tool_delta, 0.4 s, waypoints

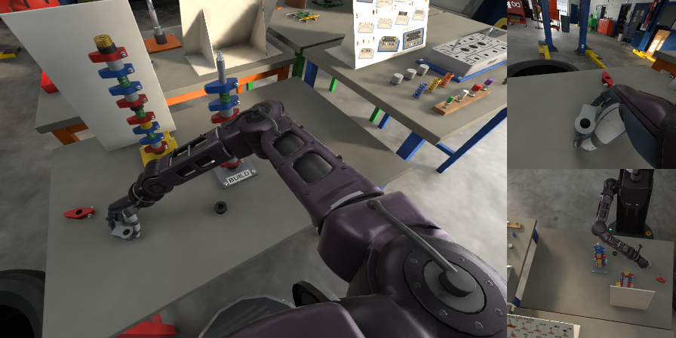R -331 530 213, -15 87 -48, -95 0 31, 38, tips 13 4 105, 13 74 105, 5 36 63, -8 34 55, -18 33 50. Base. Head -28 52. Camera 1265, 0 79 61, 100 0 0

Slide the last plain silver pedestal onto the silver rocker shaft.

R500500500500500501493t500506500i500491500m499500500r500500500l500501499 B500500500 E500500
